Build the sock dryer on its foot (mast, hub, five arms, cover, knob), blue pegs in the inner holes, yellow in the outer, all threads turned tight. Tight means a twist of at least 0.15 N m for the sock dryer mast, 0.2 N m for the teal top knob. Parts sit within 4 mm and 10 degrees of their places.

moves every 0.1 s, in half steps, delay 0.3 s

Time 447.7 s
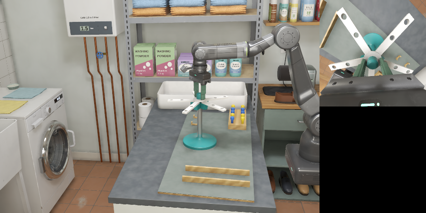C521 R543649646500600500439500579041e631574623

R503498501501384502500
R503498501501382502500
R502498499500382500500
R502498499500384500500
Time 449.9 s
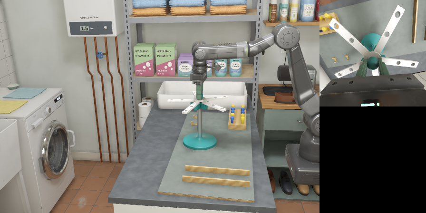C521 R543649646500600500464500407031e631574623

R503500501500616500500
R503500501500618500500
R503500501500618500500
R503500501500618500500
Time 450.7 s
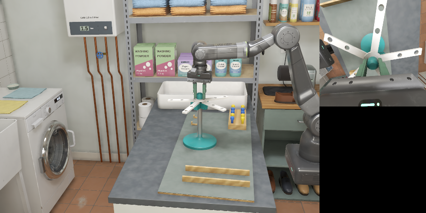C521 R543649646500600500409500542031e631574623

R504500500500618500500
R504500500500618500500
R504500500500618500500
R504500500500618500500
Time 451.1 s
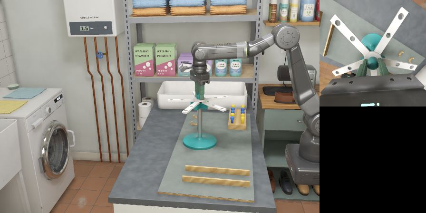C521 R543649646500600500473500596031e631574623

R504500500500618500500
R504500500500618500500
R503500498500618500500
R503500498500616500500
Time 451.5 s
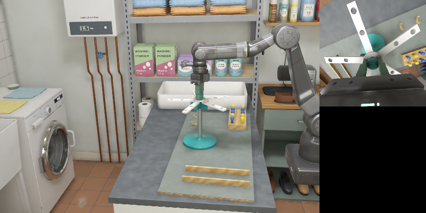C521 R543649646500600500557500582031e631574623

R503500498500616500500
R503500498500618500500
R503500498501618502500
R503500498501618502500
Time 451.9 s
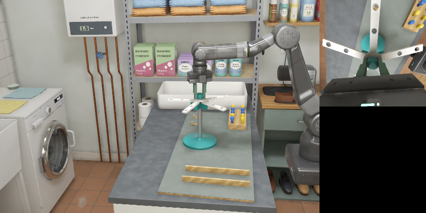C521 R543649646500600500599500510031e631574623

R502500499500618500500
R502500499500612500500
R502500499501602502500
R502500499501580502500
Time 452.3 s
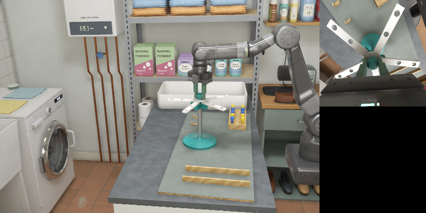C521 R543649646500600500579500438031e631574623

R502500499500542500500
hold
hold
R502500499501500502511
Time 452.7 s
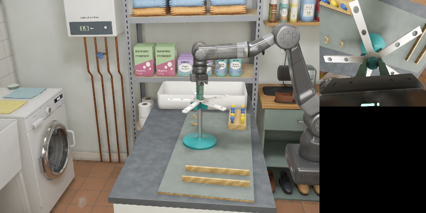C521 R543649646500600500513500401031e631574623

hold
hold
hold
R503496501500498500500
R503498501500472500500
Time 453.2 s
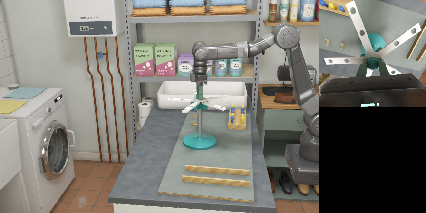C521 R543650646500600500512500401036e631574623

R503498501500440500500
R502498499500416500500
R502498499500402500500
R502500499500394500500
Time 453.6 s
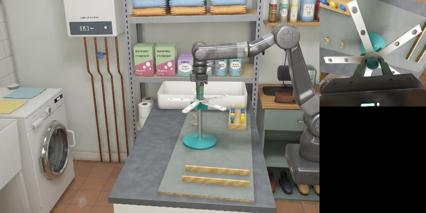C521 R543650646500600500520500402042e631574623

R503500501500392500500
R503498501500394500500
R503498501500394500500
R502498499500392500500
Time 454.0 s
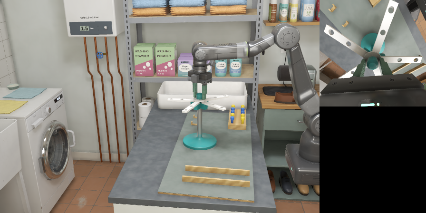C521 R543650646500600500578500437042e631574623

R502498499500392500500
R502498499500394500500
R503498501500394500500
R503500501500402500500
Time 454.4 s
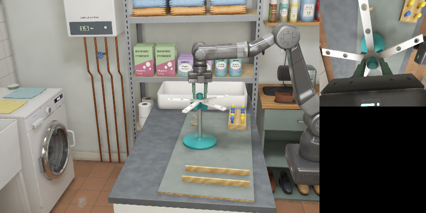C521 R543650646500600500599500512042e631574623

R502500499500414500500
R502498499500446500500
R502498499500478500500
hold
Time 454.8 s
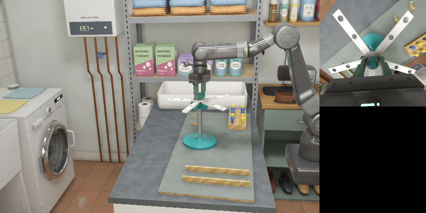C521 R543649646500600500569500572042e631574623

hold
R503498501501502502460
R503498501501500502460
R503498498500500500460
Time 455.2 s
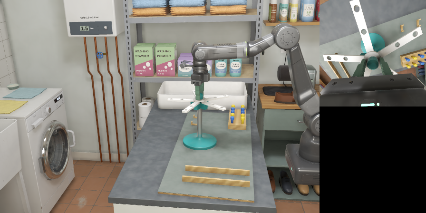C521 R543650646500600500542500591042e631574623

hold
R502500499500500500490
R503500501500500500490
R503500501500502500490
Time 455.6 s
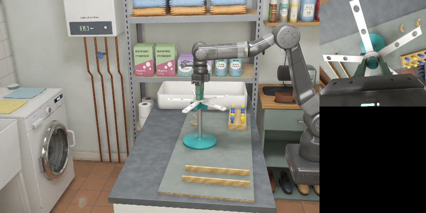C521 R543649646500600500542500591031e631574623

R502500499500526500500
R502500499500556500500
R503500501500580500500
R503500501498594501500
R503500501498600501500
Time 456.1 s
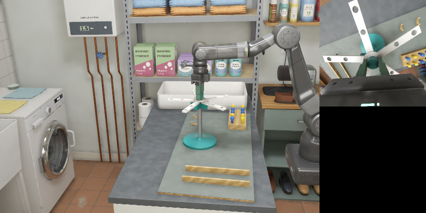C521 R543649646500600500549500587031e631574623

R502500499500600500500
R503500501498600501500
R503500501498600501500
R503500501498602501500
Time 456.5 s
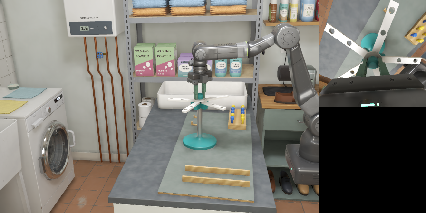C521 R543649646500600500592500539031e631574623

R503500501500600500500
R503500501500592500500
R503500501500582500500
R503500501500554500500
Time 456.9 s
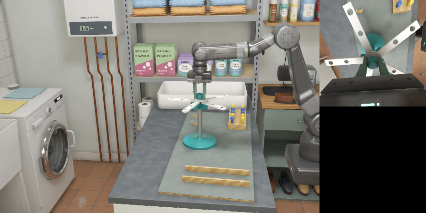C521 R543650646500600500594500466031e631574623

hold
R504500500500506500500
hold
R503500501500504500511
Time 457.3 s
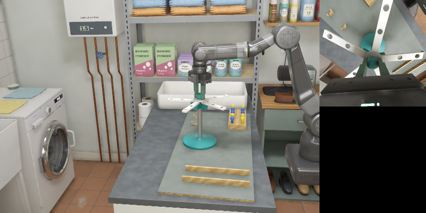C521 R543650646500600500562500422031e631574623

hold
hold
hold
hold
hold
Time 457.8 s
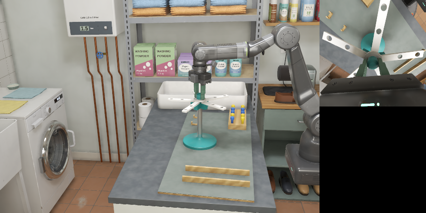C521 R543650646500600500561500421031e631574623

R502470499
R506442501500496500500
R524424516502482499500
R544424534502462499500
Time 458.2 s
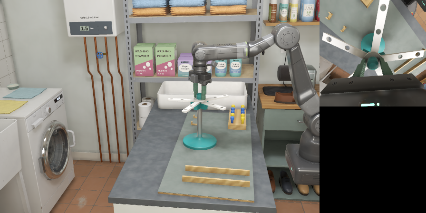C521 R543650646500600500560500420042e631574623

R570456556503436498500
R588504570507416496500
R587542573509408495500
R582564569510406496500
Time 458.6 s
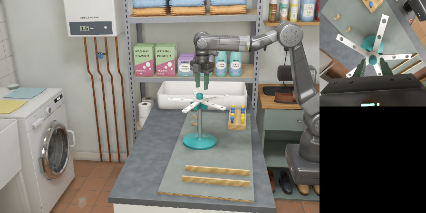C521 R547636650500600501571500429042e636572623

R577576563511406498500
R573580561509406499500
R570582560510408501500
R569584559509410504500
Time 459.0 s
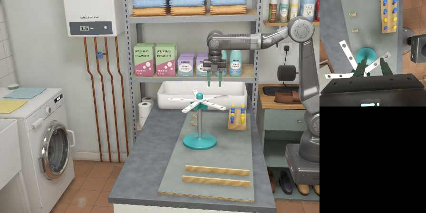C521 R565642665500600507599501487042e649568625

R569584554508412505500
R564588550507416503500
R547596539507436503500
R529598524504460502500
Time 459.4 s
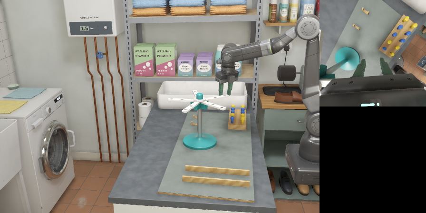C521 R580660678493599511585501552042e657566627

R514580510503480501500
R504556502
R501528497500500500500
hold
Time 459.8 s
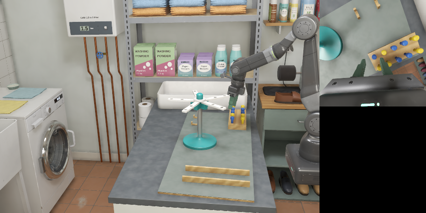C521 R591681687485598509552500585042e654567632

hold
hold
hold
hold
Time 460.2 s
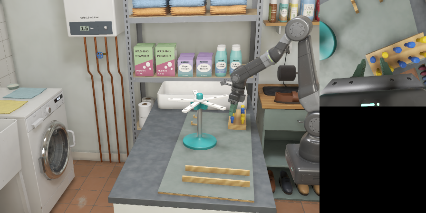C521 R591689687485598509550500587042e650569635

R500514500500500500495
R500528500
R500532500
R502526499
R502516499
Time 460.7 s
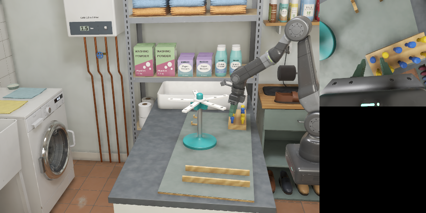C521 R591691687485598509550500587042e649569635

hold
hold
hold
hold
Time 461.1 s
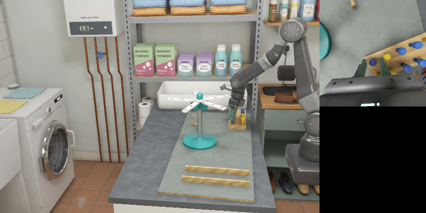C521 R591695687485598508550500587037e645570637

hold
R502498499500500500463
hold
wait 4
R500492500
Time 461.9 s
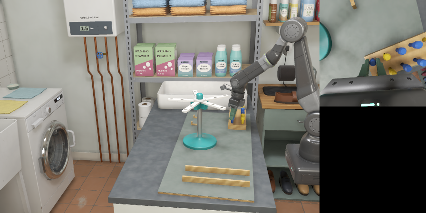C521 R591695687485598508550500587019e645570637

R500476500
R502454499
R501432497
R494414490500498500500
R478400476500492500500
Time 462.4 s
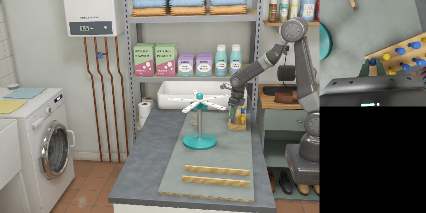C521 R591694687485598508550500587019e647570637

R464396461500486500500
R455398453500484500500
R450402449500484500500
R447402448500482500500
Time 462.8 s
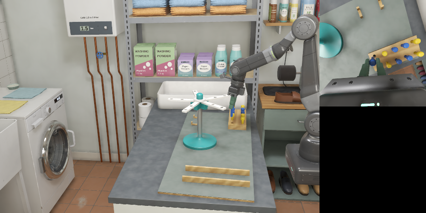C521 R589676685485598508548500588019e656567630

R449402447500482500500
R450404449498482501500
R449406447498482501500
R446406446500482500500
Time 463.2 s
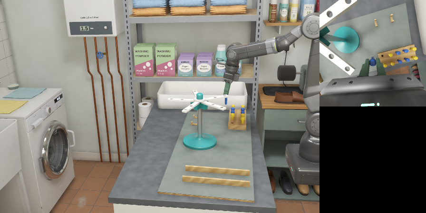C521 R578654675484598507536499593019e662565625

R440418441500482500500
R432436432498480501500
R422460423498480501500
R416486418500480500500
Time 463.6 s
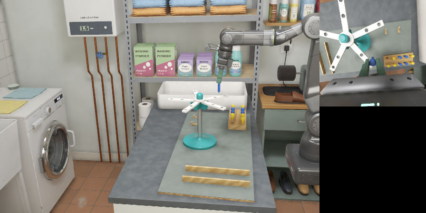C521 R567633663483598505523499597019e661565623

R414504414500482500500
R415512416498482501500
R422524423498484501500
R433540433498486501500
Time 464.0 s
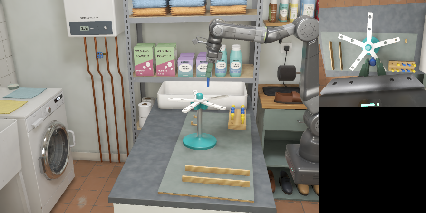C521 R551624647483599502509499600019e650567621

R456550455499490503500
R483548480
R501534497
R504514502500500500500
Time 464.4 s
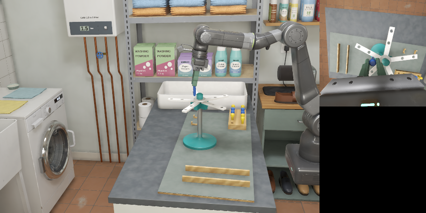C521 R533630631483599500497500600019e635572618

R503504501
hold
R503498501
hold
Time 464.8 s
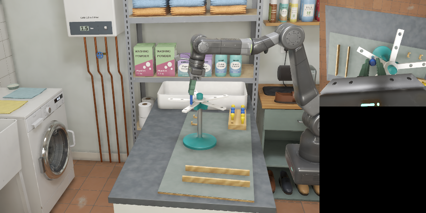C521 R531637628482598499495500600019e633573617

hold
hold
R504496502
hold
R503498501
